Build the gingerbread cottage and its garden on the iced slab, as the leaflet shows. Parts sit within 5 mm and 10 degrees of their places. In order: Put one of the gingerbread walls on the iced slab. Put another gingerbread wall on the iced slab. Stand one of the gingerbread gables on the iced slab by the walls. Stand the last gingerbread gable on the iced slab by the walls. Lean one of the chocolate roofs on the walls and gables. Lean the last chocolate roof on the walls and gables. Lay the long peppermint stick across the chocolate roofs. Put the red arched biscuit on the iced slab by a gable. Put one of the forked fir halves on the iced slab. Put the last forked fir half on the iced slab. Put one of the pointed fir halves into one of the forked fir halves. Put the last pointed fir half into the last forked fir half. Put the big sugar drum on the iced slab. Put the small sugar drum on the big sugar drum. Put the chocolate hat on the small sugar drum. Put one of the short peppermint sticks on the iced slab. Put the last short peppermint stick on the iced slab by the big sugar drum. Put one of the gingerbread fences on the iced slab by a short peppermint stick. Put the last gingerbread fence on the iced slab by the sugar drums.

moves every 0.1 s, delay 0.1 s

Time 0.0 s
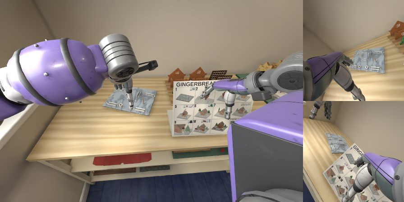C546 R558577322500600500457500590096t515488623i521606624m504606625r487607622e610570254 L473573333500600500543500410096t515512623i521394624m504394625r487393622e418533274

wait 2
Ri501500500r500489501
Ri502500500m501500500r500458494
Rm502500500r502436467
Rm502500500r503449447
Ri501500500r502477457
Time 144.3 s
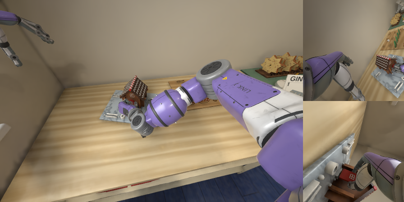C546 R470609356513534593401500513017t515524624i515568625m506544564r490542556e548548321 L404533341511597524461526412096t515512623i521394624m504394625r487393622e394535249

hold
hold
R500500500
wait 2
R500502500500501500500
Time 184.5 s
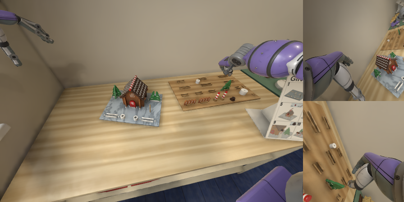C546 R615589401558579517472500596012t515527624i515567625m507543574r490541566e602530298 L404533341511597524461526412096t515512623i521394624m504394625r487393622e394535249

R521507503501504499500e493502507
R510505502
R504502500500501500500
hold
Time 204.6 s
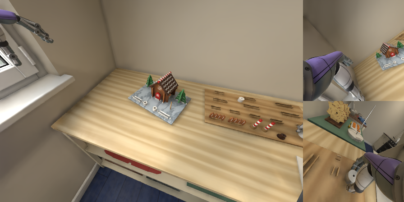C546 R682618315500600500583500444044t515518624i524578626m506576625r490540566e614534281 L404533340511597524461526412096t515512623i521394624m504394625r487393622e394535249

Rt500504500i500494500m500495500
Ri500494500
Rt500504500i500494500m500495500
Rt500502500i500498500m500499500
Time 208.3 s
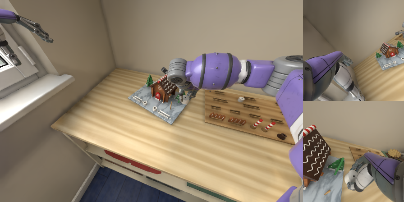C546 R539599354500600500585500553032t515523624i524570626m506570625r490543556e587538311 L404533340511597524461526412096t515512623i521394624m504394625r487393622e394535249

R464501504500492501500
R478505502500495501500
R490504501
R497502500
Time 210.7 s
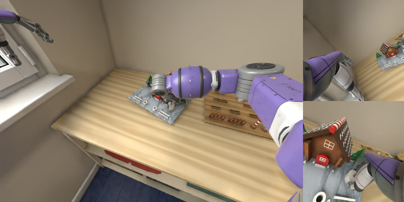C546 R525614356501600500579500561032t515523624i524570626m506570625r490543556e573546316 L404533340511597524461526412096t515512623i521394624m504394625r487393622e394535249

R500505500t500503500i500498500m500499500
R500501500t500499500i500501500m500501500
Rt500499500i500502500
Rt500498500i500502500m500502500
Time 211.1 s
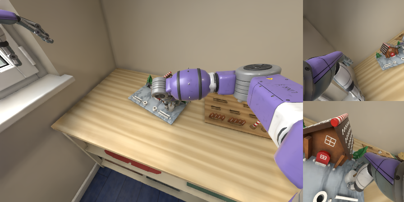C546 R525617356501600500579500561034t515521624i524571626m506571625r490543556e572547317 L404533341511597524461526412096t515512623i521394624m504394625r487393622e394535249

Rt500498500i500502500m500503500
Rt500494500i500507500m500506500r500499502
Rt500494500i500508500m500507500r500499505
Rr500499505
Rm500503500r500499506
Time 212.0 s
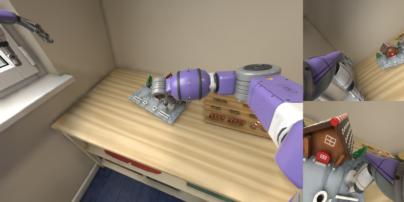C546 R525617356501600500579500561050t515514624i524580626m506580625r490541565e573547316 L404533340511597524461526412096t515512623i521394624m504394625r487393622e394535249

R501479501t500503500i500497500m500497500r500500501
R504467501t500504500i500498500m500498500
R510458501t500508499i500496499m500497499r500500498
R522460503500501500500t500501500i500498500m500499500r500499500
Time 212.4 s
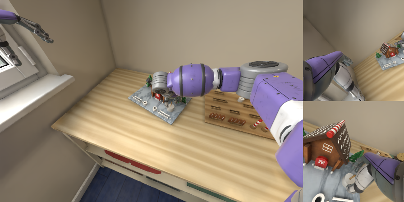C546 R526611356500600500579500561048t515515624i524579626m506578625r490540566e575544316 L404533340511597524461526412096t515512623i521394624m504394625r487393622e394535249

R536467506500502500500t500504500i500496500m500497500r500500499e529480488
R545480507500503500500t500497500i500500501m500500501r500500501
R551488508500503500500t500498500i500501500
R553497508499503500500r500500501
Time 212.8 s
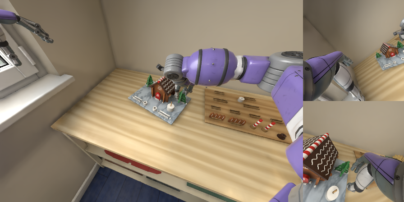C546 R539595358500600501581500559040t515520624i524575626m506575625r490540565e586536311 L404533340511597524461526412096t515512623i521394624m504394625r487393622e394535249

R554502508
R552505508500502500500
R553505509501503500500
R551505508501503499500
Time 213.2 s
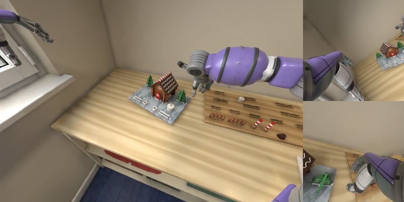C546 R562595362500600500583500556044t515517624i524577626m506576626r490540566e599534301 L404533340511597524461526412096t515512623i521394624m504394625r487393622e394535249

R553506508500503499500
R553506508500503500500
R552506508500503500500
R552506508501503500500
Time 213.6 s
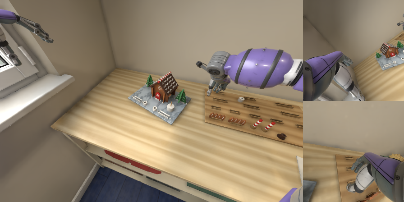C546 R584598365500600500585500552044t515517624i524577626m506576626r490540566e607533293 L404533340511597524461526412096t515512623i521394624m504394625r487393622e394535249

R553506508501503500500
R553506508
R552506508500502500500
R553506508500503499500
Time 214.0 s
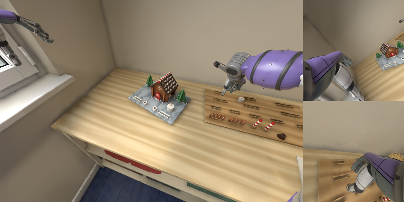C546 R603600369500600500587500549044t515517624i524577626m506576626r490540566e610532288 L404533340511597524461526412096t515512623i521394624m504394625r487393622e394535249

R552506508500503499500
R550506508501503500500
R544507507501503500500
R534508505
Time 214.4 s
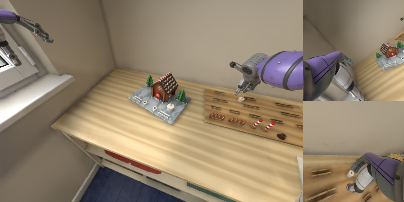C546 R628603373500600499589500546044t515517624i524577626m506576626r490540566e610533288 L404533340511597524461526412096t515512623i521394624m504394625r487393622e394535249

R520509504
R509506502
hold
hold
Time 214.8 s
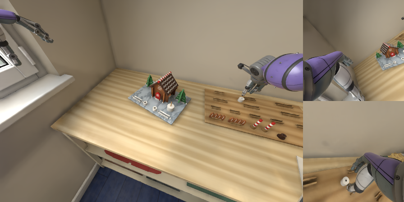C546 R638606374500600500590500544044t515517624i524577626m506576626r490540566e608535291 L404533340511597524461526412096t515512623i521394624m504394625r487393622e394535249

hold
hold
R500509501500501500500
R499517501
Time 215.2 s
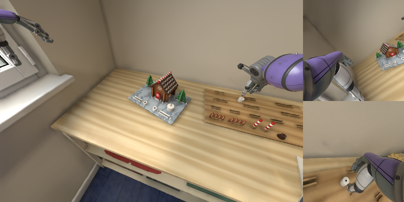C546 R638606374500600500590500544044t515517624i524577626m506576626r490540566e608535291 L404533340511597524461526412096t515512623i521394624m504394625r487393622e394535249

R499524501
R500525501t500503500i500497500m500497500
R500521500i500498500m500498500
R500516500t501508499i499496499m500496499r500500498
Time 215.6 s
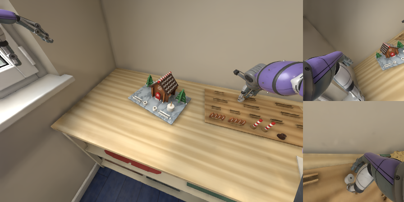C546 R638615375500600500590500543043t515518624i524576626m506576626r490540566e605538294 L404533340511597524461526412096t515512623i521394624m504394625r487393622e394535249

R500508500t500501500i500499500m500499500r500500501
R500503500t500504500i500497500m500497500r500500499
Rt499497500i501500500m500501500r500500501
Rt500500501i500498500m500498500
Rt500503500i500495500m500495500
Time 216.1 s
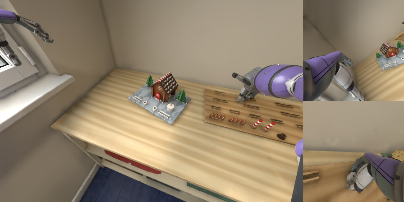C546 R638619375500600500590500543035t515522624i524573625m506573625r490540566e604540295 L404533340511597524461526412096t515512623i521394624m504394625r487393622e394535249

Rt500504500m500495500
Rt500505500i500495500m500495500
Rt500504500i500495500m500495500
Ri500495500m500495500
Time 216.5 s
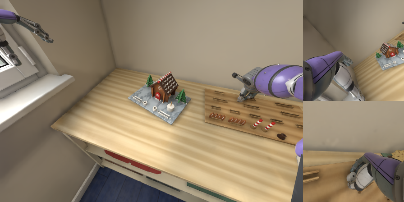C546 R638619375500600500590500543026t515526624i524567625m506567625r490540566e604540295 L404533340511597524461526412096t515512623i521394624m504394625r487393622e394535249

Rt500504500i500495500m500495500
Rt499500500i500499500m500499500
Rt500505499i499498499m500498499r500500499
Rt501510497i499496498m500497498r500500497
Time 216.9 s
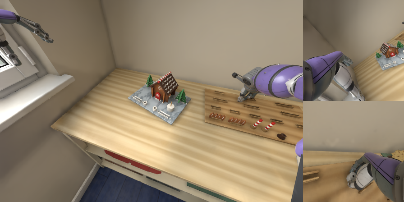C546 R638619375500600500590500543022t515527625i524564626m506564626r490540566e604540295 L404533340511597524461526412096t515512623i521394624m504394625r487393622e394535249

R499499500t501513497i499495499m500495498
R499490500t501511497i499495499r500500497
R495480499t501511497i499493498m500494498r500500497
R479478496500497500500
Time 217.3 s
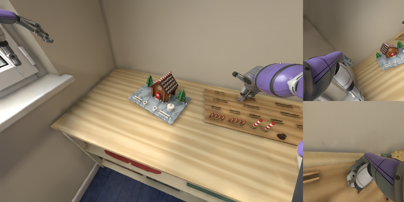C546 R638616375500600500590500543020t515529624i524564626m507564625r490540562e605539295 L404533340511597524461526412096t515512623i521394624m504394625r487393622e394535249

R461482494500495500500r500500497
R451487493500494500500
R448491492500494501500m499495498r500501497
R445492491499494501500
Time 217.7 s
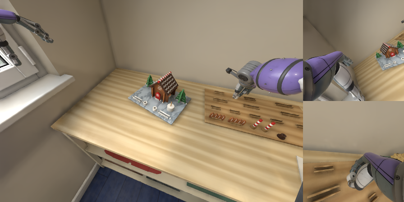C546 R622609372501600501587499550020t515528624i524563625m507563625r490540559e609534289 L404533340511597524461526412096t515512623i521394624m504394625r487393622e394535249

R446493491499494500500
R446493492500493500500r500501498
R446493492499493501500
R445493492499494501500
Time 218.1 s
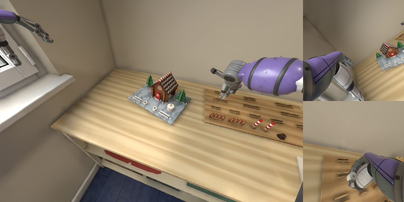C546 R602606369501600501583499556020t515528624i524564625m506563625r490541557e610533288 L404533340511597524461526412096t515512623i521394624m504394625r487393622e394535249

R446492492500494501500r500501499
R447493492500494500500e490503514
R446493492499493500500
R445492492499493500500
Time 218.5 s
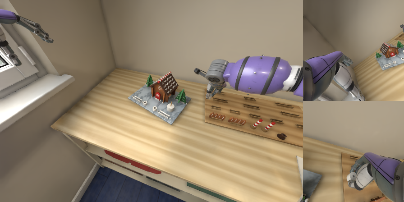C546 R579603365500600501577499564020t515528624i524564625m506563625r490543555e607535293 L404533340511597524461526412096t515512623i521394624m504394625r487393622e394535249

R447493491499494500500
R446492492500494500500
R447492492500494500500
R447493491499493501500e474504522
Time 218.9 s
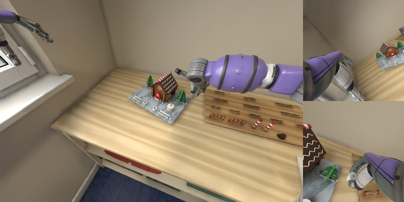C546 R553599361501600501570499572020t515528624i524564625m506563625r490543555e599538301 L404533340511597524461526412096t515512623i521394624m504394625r487393622e394535249

R446493491499493501500
R449495492500494500500
R454500493500495500500
R471508496500497500500
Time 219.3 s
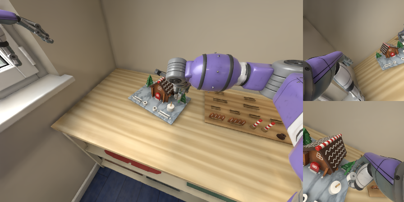C546 R531597357500600500563500578020t515528624i524564625m506563625r490543555e587541310 L404533341511597524461526412096t515512623i521394624m504394625r487393622e394535249

R487514498500498500500
R497511499
R500505500
hold
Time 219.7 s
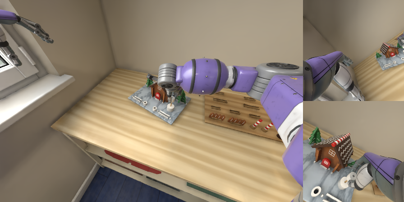C546 R525601356500600500561500579020t515528624i524564625m506563625r490543555e581544313 L404533340511597524461526412096t515512623i521394624m504394625r487393622e394535249

R500500500
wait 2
R500503500
R500506499
R500509499
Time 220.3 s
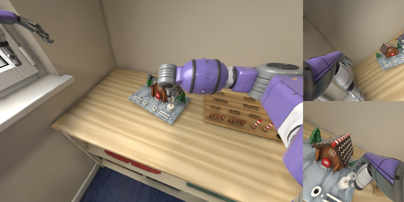C546 R525601356500600500561500579020t515528624i524564625m506563625r490543555e581544313 L404533341511597524461526412096t515512623i521394624m504394625r487393622e394535249

R500509500
hold
hold
R500500500
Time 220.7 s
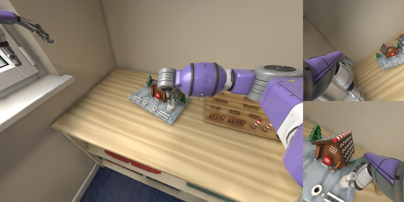C546 R525605356500600500561500579020t515528624i524564625m506563625r490543555e581546313 L404533340511597524461526412096t515512623i521394624m504394625r487393622e394535249

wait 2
R500508500e498500501
R500515500e497502501
R500517500
R500513499t500508498i499496499m500497499
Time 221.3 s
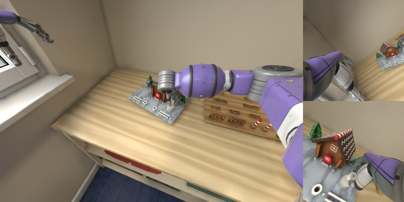C546 R525608356500600500561500579020t515528624i524564625m506563625r490543555e581546313 L404533340511597524461526412096t515512623i521394624m504394625r487393622e394535249

Rt500503500i500499500m500499500
R500502500t500499500i500501500m500501500
Rt500499500i500501500m500501500
Rt500498500i500502500m500502500
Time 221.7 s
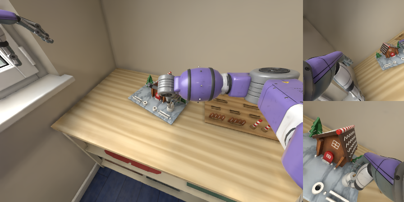C546 R525611356500600500561500579022t515527624i524565625m506564625r490543555e580547313 L404533341511597524461526412096t515512623i521394624m504394625r487393622e394535249

Rt500498500i500502500m500502500
Rt500494500i500506500m500507500r500499502
Rt500494500i500507500m500508500r500499505
Ri500506500r500498508
Rr500498506
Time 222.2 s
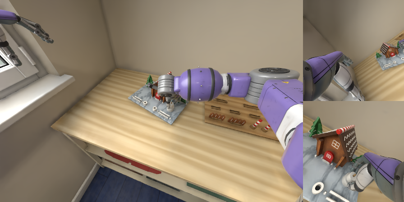C546 R525611356500600500561500579035t515521624i524572625m506572625r490542559e580547313 L404533341511597524461526412096t515512623i521394624m504394625r487393622e394535249

Rr500499505
Rr500500503
R500498500
R500490500
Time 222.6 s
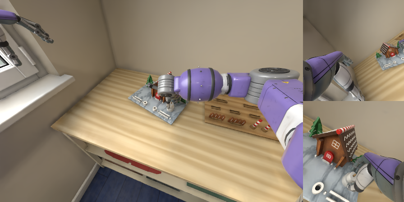C546 R525611356500600500561500579038t515520624i524573625m506573625r490540565e580547313 L404533341511597524461526412096t515512623i521394624m504394625r487393622e394535249

R500480500r500500501
R500476500
R500479500
R500488500
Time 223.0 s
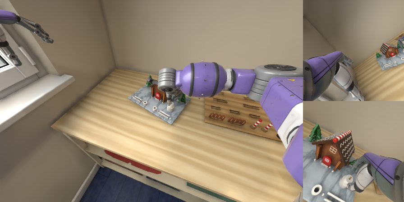C546 R525604356500600500561500579038t515520624i524573625m506573625r490540566e581545313 L404533341511597524461526412096t515512623i521394624m504394625r487393622e394535249

hold
hold
hold
B501501497
B502504489
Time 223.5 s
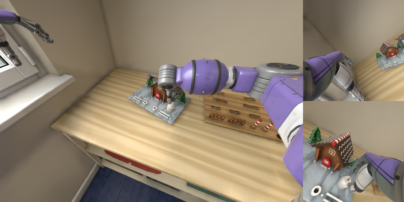C546 R525602356500600500561500579038t515520624i524573625m506573625r490540566e581544313 L404533341511597524461526412096t515512623i521394624m504394625r487393622e394535249

B504509478
B506513466
B509517455
B511521445
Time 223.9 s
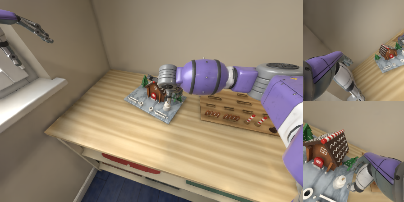C546 R525602356500600500561500579038t515520624i524573625m506573625r490540566e581544313 L404533341511597524461526412096t515512623i521394624m504394625r487393622e394535249

B512524437
B514526429
B515528425
R500500501 B515529422
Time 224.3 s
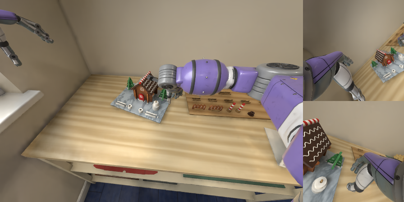C545 R525602356500600500561500579038t515520624i524573625m506573625r490540566e581544313 L404533341511597524461526412096t515512623i521394624m504394625r487393622e394535250

B516530418
B516529420
B516529422
B515527426
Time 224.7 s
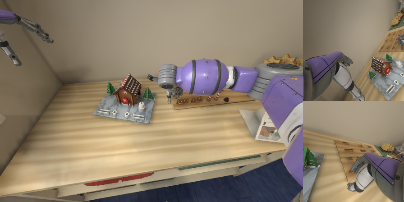C545 R526601356500600500561500579038t515520624i524573625m506573625r490540566e580544315 L404533341511597524461526412096t515512623i521394624m504394625r487393622e395535246

B513525433
B512523439
B509519450
B507515460
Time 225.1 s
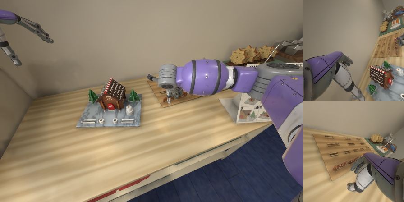C546 R526602356500600500561500579038t515520624i524573625m506573625r490540566e582544313 L404533341511597524461526412096t515512623i521394624m504394625r487393622e394535249

B505511471
B504506482
hold
hold
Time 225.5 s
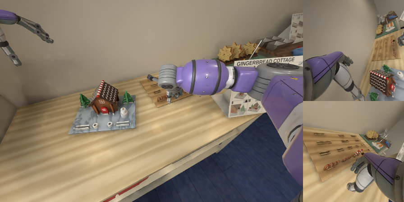C545 R526601356500600500561500579038t515520624i524573625m506573625r490540566e582544313 L404533341511597524461526412096t515512623i521394624m504394625r487393622e394535249

hold
hold
hold
hold
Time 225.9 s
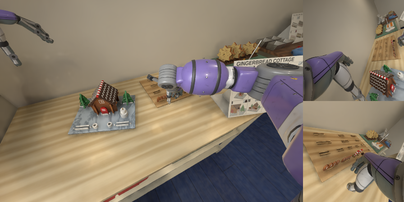C545 R526602356500600500561500579038t515520624i524573625m506573625r490540566e581544313 L404533341511597524461526412096t515512623i521394624m504394625r487393622e394535249

hold
hold
R508500506
R517500514
R529500524
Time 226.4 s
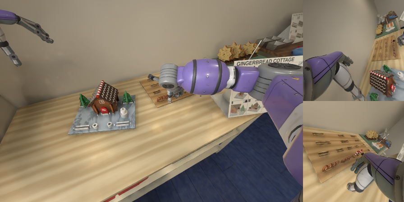C546 R526602357500600500561500579038t515520624i524573625m506573625r490540566e582544313 L404533340511597524461526412096t515512623i521394624m504394625r487393622e394535249

R536499530500499500500
R541499534
R541499534500499500500
R543499535e513491492
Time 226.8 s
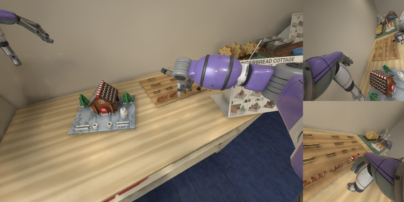C546 R542601370500600500560500580038t515520624i524573625m506573625r490540566e589542309 L404533340511597524461526412096t515512623i521394624m504394625r487393622e394535249

R543499535501499500500
R543499536501498500500
R542500535
R543499535
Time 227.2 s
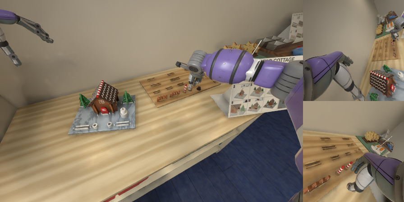C546 R561601385500600499558500581038t515520624i524574625m506573625r490540566e592539307 L404533340511597524461526412096t515512623i521394624m504394625r487393622e394535249

R540500534501499500500
R539503533501499500500
R535506530
R523512519
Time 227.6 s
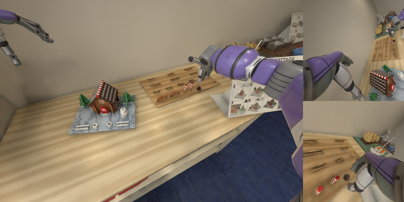C546 R577602400500600499558501582038t515520624i524574625m506573625r490540566e590540309 L404533340511597524461526412096t515512623i521394624m504394625r487393622e394535249

R509516508
R501512502
hold
R500501500
